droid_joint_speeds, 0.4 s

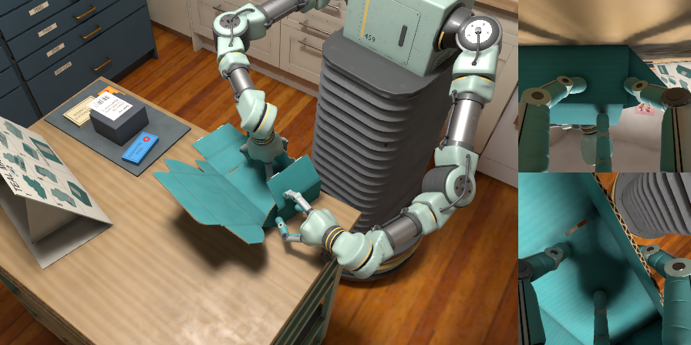R joints 84 14 -96 80 -121 113 95, 482 -54 27, -24 -9 -97, -41 91 2, 79, tips 0 -54 146, 38 19 147, -43 17 145. L joints 54 27 -42 54 -94 103 1, 577 108 67, -10 -94 -33, 88 7 -47, 55, tips 0 36 147, 30 -17 147, -30 -21 146. Torso joints 315. Base. Camera 1103 550 1031, -44 -46 -77, -71 70 -1

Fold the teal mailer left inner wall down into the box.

[0.00, 0.00, 0.00, 0.00, 0.00, 0.00, 0.00, 0.55, 0.000, 0.000, 0.000, 0.000, 0.000, 0.000, 0.000, 0.000, 0.000, 0.01, -0.01, -0.01, -0.02, 0.00, 0.01, -0.02, 0.64, 0.000, -0.004, 0.000, 0.000, 0.000, 0.000, 0.000, 0.005, 0.000, 0.000, 0.000, 0.000, 0.000]
